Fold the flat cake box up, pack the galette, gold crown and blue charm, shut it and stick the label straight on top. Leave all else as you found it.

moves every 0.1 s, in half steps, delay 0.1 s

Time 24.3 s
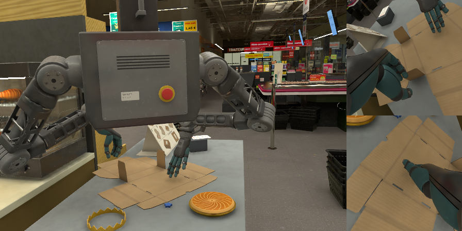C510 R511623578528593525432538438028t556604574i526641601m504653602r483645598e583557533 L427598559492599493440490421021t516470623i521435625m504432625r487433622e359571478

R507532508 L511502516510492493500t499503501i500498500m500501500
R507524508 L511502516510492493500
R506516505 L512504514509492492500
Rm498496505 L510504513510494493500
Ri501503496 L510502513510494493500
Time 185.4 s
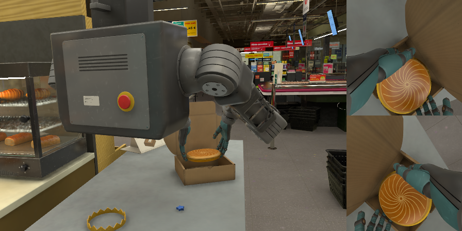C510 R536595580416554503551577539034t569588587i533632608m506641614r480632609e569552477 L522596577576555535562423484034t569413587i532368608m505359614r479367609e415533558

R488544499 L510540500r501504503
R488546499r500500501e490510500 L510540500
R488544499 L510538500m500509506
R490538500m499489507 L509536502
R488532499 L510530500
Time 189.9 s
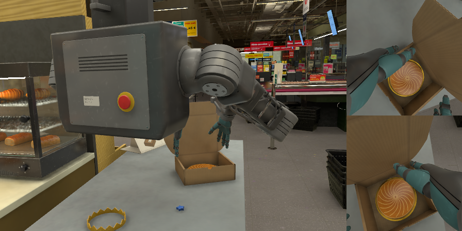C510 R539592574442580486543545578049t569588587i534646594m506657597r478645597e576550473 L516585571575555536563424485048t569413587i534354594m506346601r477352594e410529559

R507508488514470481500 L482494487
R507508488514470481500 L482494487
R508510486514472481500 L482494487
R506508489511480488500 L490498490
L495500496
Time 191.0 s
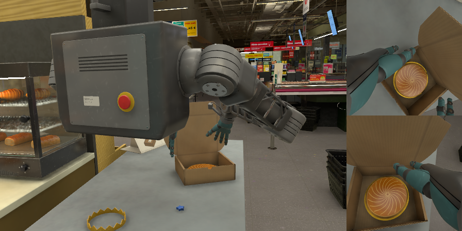C510 R542595570462591484525526593049t569588587i534646594m506657597r478645597e580550467 L511584567575555536563424485048t569413587i534354594m506346601r477352594e405529559

L509498484491490488500e500522493
L513498480489484484500e499526492
L513498475487480480500e498532489
L515498474482476477500e498538486
L514496471478472476500e499544482
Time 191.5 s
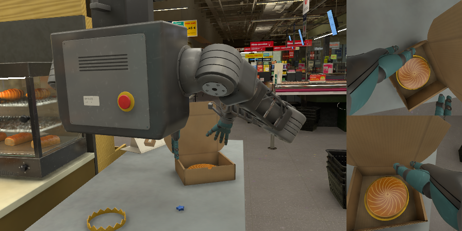C510 R542595570462591484525527593049t569588587i534646594m506657597r478645597e580550467 L514583562577548542551414504048t569413587i534354594m506346601r477352594e405537556

L514494468475466474500e498548479
R502500501 L511492468470460470500e495552474
L507494473467456468500e491558468
L503492475465452467500e490560463
L498492479462448467500e488560459
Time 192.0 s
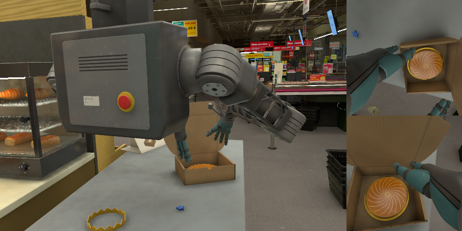C510 R542595570462591484525527593049t569588587i534646594m506657597r478645597e580550468 L516581555572543555523411539048t569413587i534354594m506346601r477352594e404548551

L492494481457442468500e486560452
L484498488454438468500e483562445
L475500494453436470500e480560440
L468504499450434470500e476558435
L462508501449430472500e474554431
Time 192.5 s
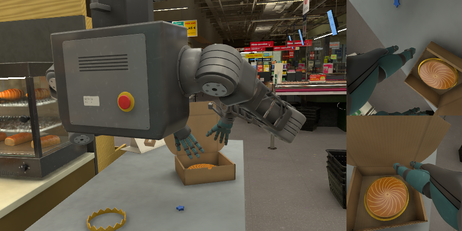C510 R542595570462591484525527593049t569588587i534646594m506657597r478645597e580550468 L512580552549553570468437570048t569413587i534354594m506346601r477352594e400564537

L454512505447428473500e472548427
L446516509449426475500e470544423
L439522512449426477500e468538422
L433526510450426480500e470532420
L428528509452428481500e468524419
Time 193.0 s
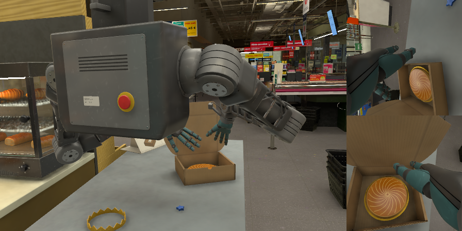C510 R542595570462591484525527593049t569588587i534646594m506657597r478645597e580550468 L494586555515581557411486544048t569413587i534354594m506346601r477352594e390578514

L426528510456430482500e467518421
L421530509459430485500
L421530506462432487500
L422530504466438489500
L423528503470442490500e472498437
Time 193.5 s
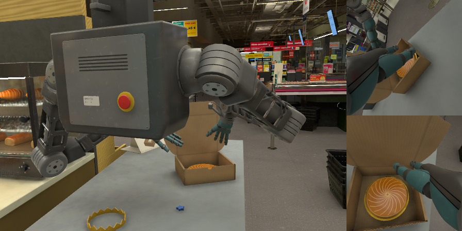C510 R542595570462591484525527593049t569588587i534646594m506657597r478645597e580550468 L475594556501596529401505489048t569413587i534354594m506346601r477352594e383581497

L427526501473446493500e472494444
L431522499476450495500e475492449
L438518499481456496500e480492453
L445516497485464496500e483492460
L454512498490470497500e485492466
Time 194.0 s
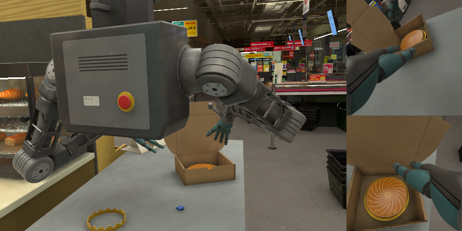C510 R542595570462591484525527593049t569588587i534646594m506657597r478645597e580550468 L456600555500600505418503443048t569413587i534354594m506346601r477352594e375579479

L464510498491476498500e489492474
L474506498493482500500e493494482
L486504499496490499500
L493502500
hold
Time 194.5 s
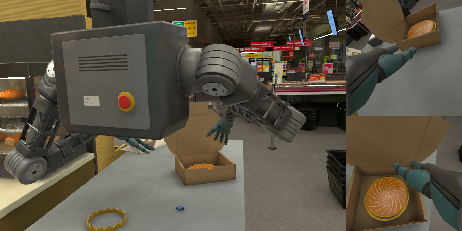C510 R542595570462591484525526593049t569588587i534646594m506657597r478645597e580550468 L449602555500600500427500432048t569413587i534354594m506346601r477352594e373578475

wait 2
Lt500501500i500500501
Lt505516511i497507509m500500499r501501501
Lt498548529i492517518m499512511r503509510
Lt471578537i489532526m499534521r506517517
Lt443583525i490533522m498539519r508526521
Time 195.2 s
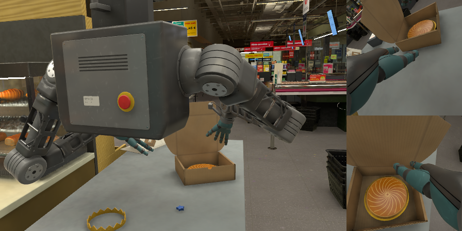C510 R542595570462591484525526593049t569588587i534646594m506657597r478645597e580550468 L449602555500600500427500432058t573428598i531361602m506349606r478355596e373578475

Lt453556510m499531511r508530518
Lt469529499r505520510
Lt489511497m500508501r502514505
Lt494505499
Rr499503496
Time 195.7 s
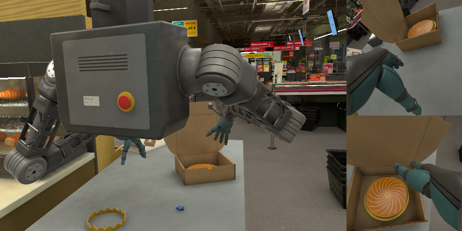C510 R542595570462591484525526593049t569588587i534646594m506657597r478645597e580550468 L449602555500600500427500432096t518510624i521393624m504390626r487389620e373578475

Rt503494504i498497504m500498502 Lr500502501
Rt505468521i494487515m500492509r501500500
Rt486435536i490474523m499472522r505485515
Rt457416534i489466524m498462523r508475521
Rt444428518m498467516r508468521
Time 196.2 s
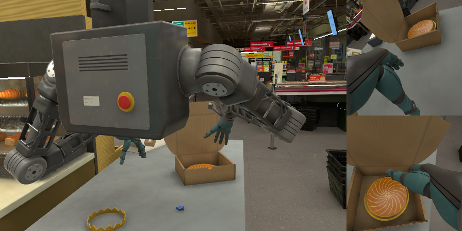C510 R542595570462591484525526593072t568546614i527626614m505640614r480640603e580550468 L449602555500600500427500432096t516512623i521393624m504393625r488393622e373578475

Rt458458503i496486506m499478507r506479512
Rt479480497m500486503r503484507
Rt492493498r501491503
hold
hold
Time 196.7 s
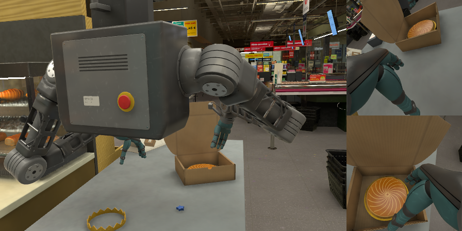C510 R542595570462591484525526593096t516488623i521605624m504607625r487608621e580550468 L449602555500600500427500432096t516512623i521393624m504393625r488393622e373578475

R490504497506488492500t500510502i500488502m500491500r500491501 Lt499487502i500513502m500509500r500508500
R479508495512478484500t500512502i500483502m500488500r500487500e505496496 Lt499483502i500517502m500512500r500512500
R476510492513472482500t500515501m500489500r500487500 Li500515501m500511500r500511500
R478508493513472482500t500510500i500489500m500488500r500488500 Lt500490500i500511500m500512500r500511500
R478508493515472484500t500508500i500490500m500488500r500487500 Lt500492500i500510500m500512500r500512500
